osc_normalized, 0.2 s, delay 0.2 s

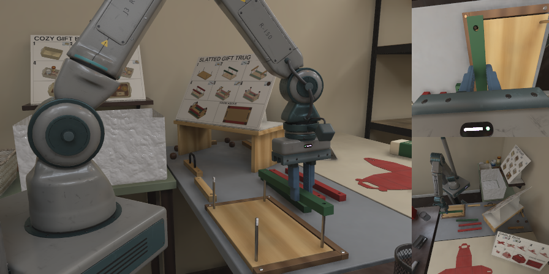R 346 -347 96, 0 -5 -100, -71 70 -4, 21. Base. Camera -310 -475 350, 86 47 -20, 47 -88 -2

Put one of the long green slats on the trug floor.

[-0.002, 0.001, 0.003, 0.009, 0.012, 0.006, 1.00, 0.000, 0.000, 0.000]
